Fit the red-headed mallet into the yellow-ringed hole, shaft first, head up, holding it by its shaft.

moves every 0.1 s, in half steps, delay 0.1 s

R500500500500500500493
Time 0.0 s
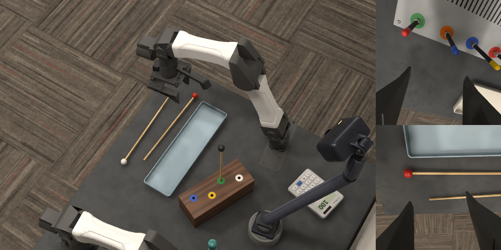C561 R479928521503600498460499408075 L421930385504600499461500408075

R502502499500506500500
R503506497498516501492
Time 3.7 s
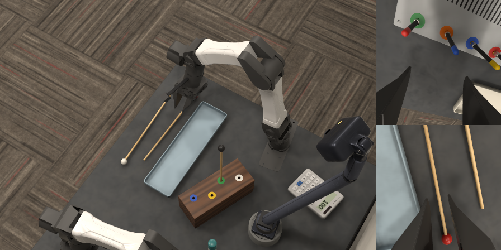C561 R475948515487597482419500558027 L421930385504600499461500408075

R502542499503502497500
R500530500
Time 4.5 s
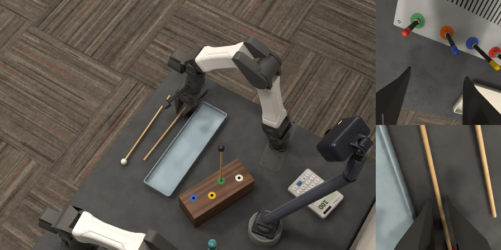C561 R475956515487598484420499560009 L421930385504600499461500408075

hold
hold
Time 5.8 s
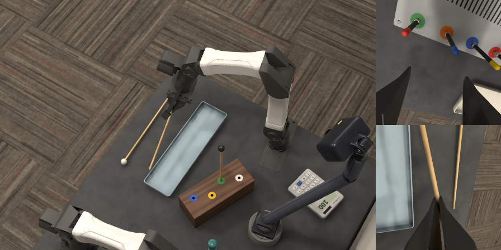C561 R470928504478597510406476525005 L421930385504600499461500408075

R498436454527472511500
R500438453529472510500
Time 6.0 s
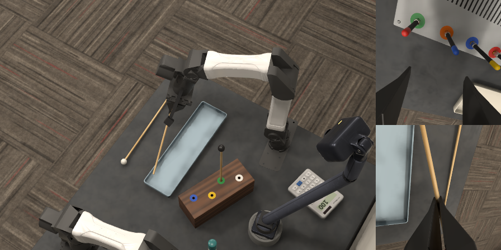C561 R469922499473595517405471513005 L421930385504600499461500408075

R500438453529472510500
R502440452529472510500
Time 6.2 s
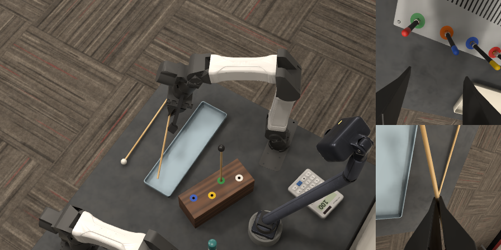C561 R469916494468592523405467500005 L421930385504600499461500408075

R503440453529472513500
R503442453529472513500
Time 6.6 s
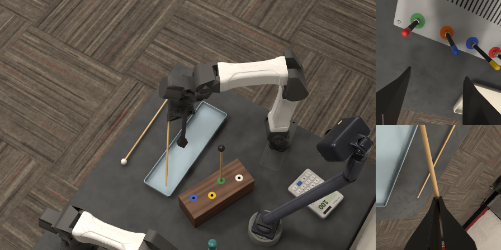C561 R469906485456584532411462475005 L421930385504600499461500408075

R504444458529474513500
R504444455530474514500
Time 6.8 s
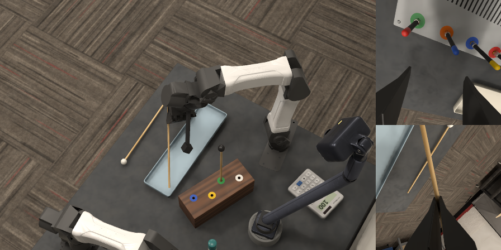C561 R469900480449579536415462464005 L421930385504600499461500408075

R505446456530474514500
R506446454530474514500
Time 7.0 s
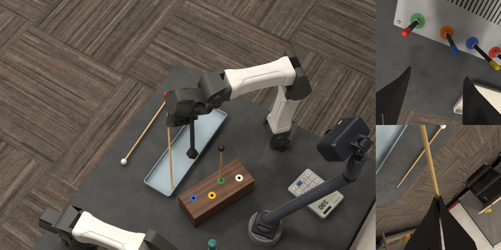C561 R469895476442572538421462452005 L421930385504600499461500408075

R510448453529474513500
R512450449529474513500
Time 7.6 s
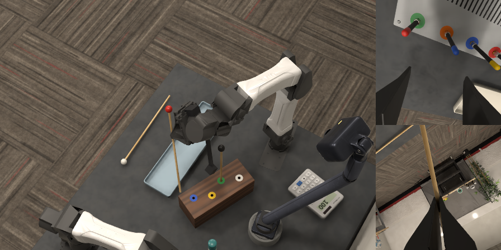C561 R473881459423552537443470423005 L421930385504600499461500408075

R541470437527472511500
R545474439528472508500
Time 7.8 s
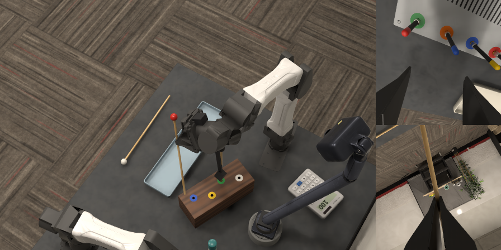C561 R478878453417545532453474415005 L421930385504600499461500408075

R549478441528472508500
R555484444528470508500
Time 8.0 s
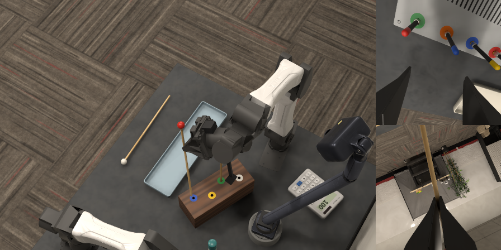C561 R482875447412540527463480409005 L421930385504600499461500408075

R560488447527470511500
R564492452527470511500
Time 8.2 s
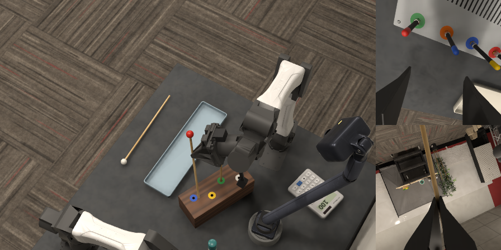C561 R488873441408534520474486405005 L421930385504600499461500408075

R560504463525474508500
R549512477524480506500
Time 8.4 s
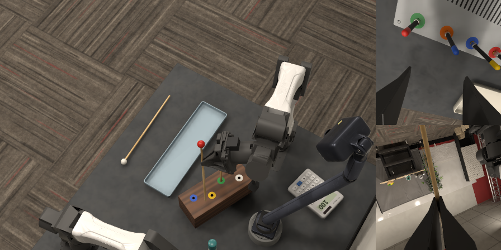C561 R494872435405529513484491402005 L421930385504600499461500408075

R535522492519486505500
R523526502514492501500
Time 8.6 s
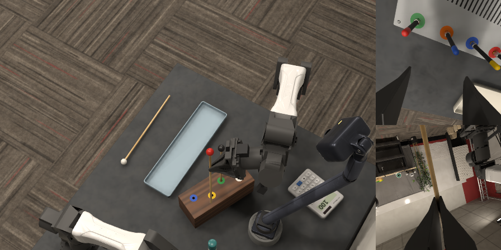C561 R497874433404526509490497401005 L421930385504600499461500408075

R512518505
hold
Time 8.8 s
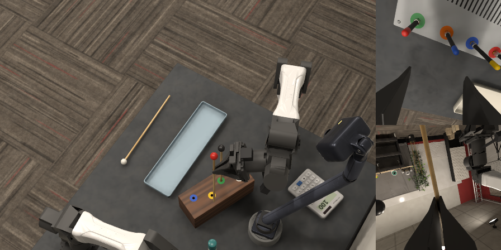C561 R498876433404526508491499400005 L421930385504600499461500408075

hold
hold
R496512532503504500500
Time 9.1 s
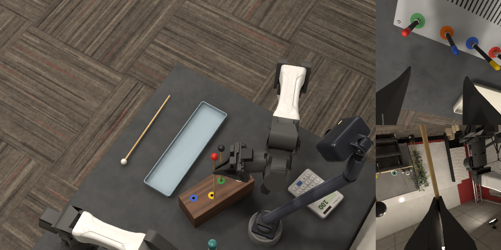C561 R498876433404526508491499400005 L421930385504600499461500408075

R490526553503508500500
R492528543503508500500
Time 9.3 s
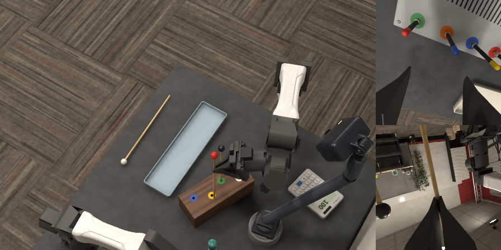C561 R498879438404527511489500401005 L421930385504600499461500408075

R496520517
hold
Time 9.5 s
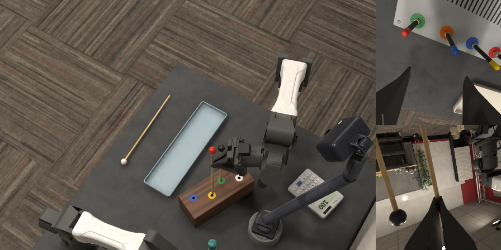C561 R497881440404527513487501401005 L421930385504600499461500408075

hold
hold
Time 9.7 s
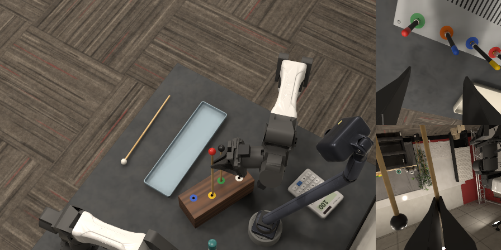C561 R497882439404527513487501401005 L421930385504600499461500408075

R496502501
R494506499500502500500
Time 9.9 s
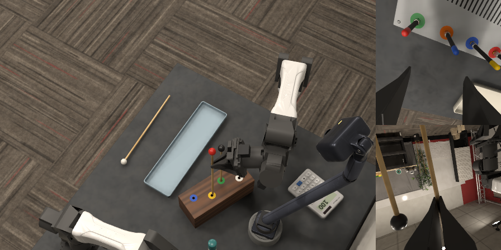C561 R497882439404527513487501401005 L421930385504600499461500408075

R494504499
hold
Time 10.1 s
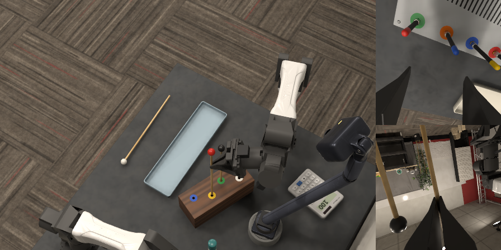C561 R496882439405527514486501401005 L421930385504600499461500408075

hold
hold
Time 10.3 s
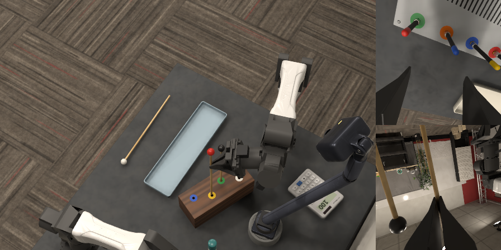C561 R496882439405527514486501401005 L421930385504600499461500408075

R500506497
R501510494
R497516497
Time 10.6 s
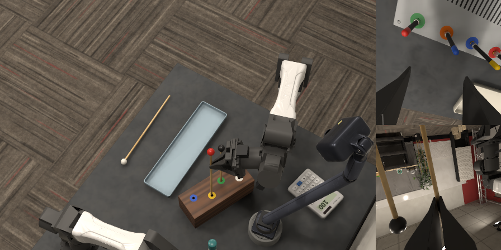C561 R497883439405527513487501401005 L421930385504600499461500408075

R499518498
R500516497500500500500
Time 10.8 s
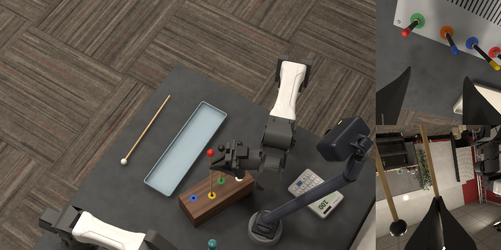C561 R496883439404526514486501401005 L421930385504600499461500408075

hold
hold
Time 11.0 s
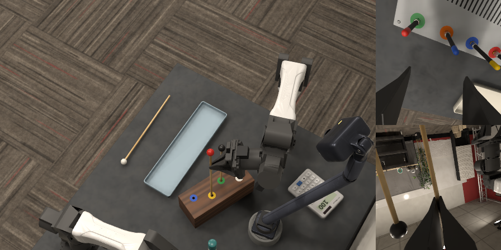C561 R496883440404525514485501401005 L421930385504600499461500408075

hold
R504514492
R507514486502496496500
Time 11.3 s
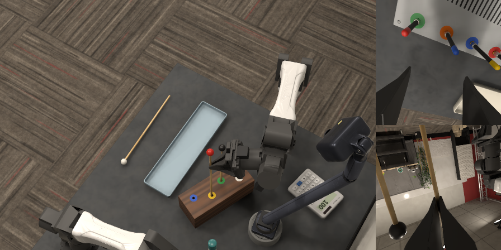C561 R496883439404525514486501401005 L421930385504600499461500408075

R506514485
R506514485
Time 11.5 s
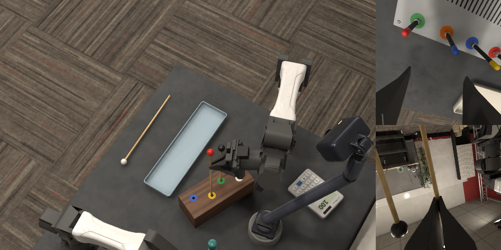C561 R497883439404524514486501401005 L421930385504600499461500408075

R504520489
R502524493
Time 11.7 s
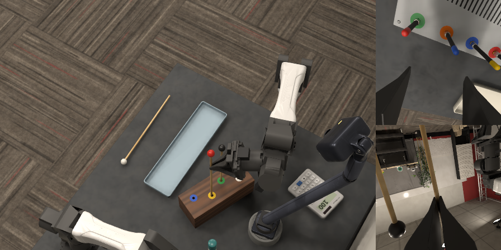C561 R497883439404524514486502401005 L421930385504600499461500408075

R502524493
R502524490
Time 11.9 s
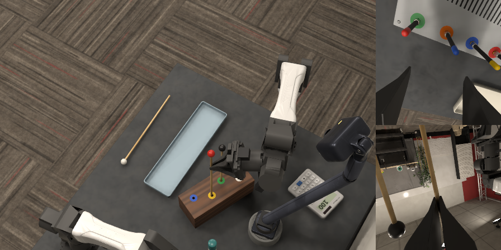C561 R497883439404524514486501401005 L421930385504600499461500408075

hold
hold
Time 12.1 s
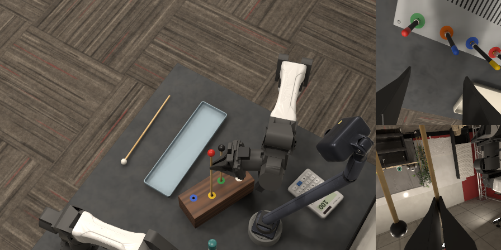C561 R497884439404524514486501401005 L421930385504600499461500408075

R502508493499498496500
R503496497500498497500
R503494497
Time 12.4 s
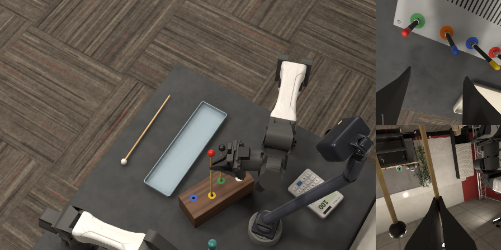C561 R497883439404524514486501401005 L421930385504600499461500408075

R501498494499500498500
hold
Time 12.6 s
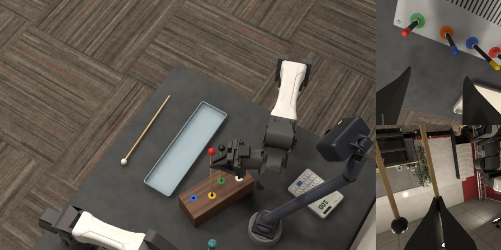C561 R497882440404524514486502401005 L421930385504600499461500408075

hold
R504502492499496498500
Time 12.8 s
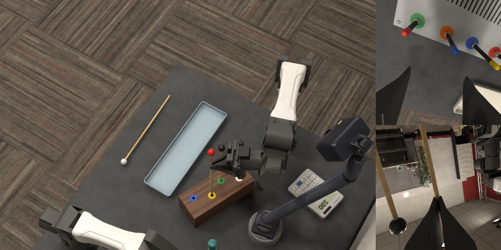C561 R497883439404524514486502401005 L421930385504600499461500408075

R506504485
R503504487500496500500
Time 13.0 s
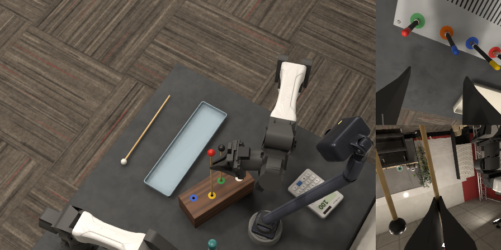C561 R497883438404524513487501401005 L421930385504600499461500408075

hold
R500500497
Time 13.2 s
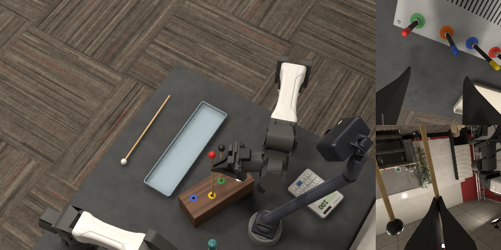C561 R497883437404524512488502401005 L421930385504600499461500408075

R502500499500500500500
hold
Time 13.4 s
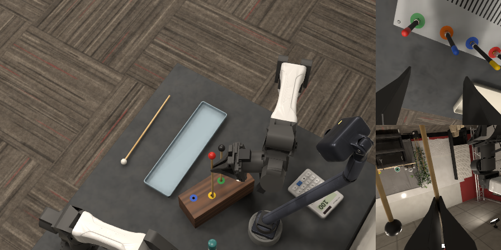C561 R497883437404524512488502401005 L421930385504600499461500408075

hold
R498496504500502500500
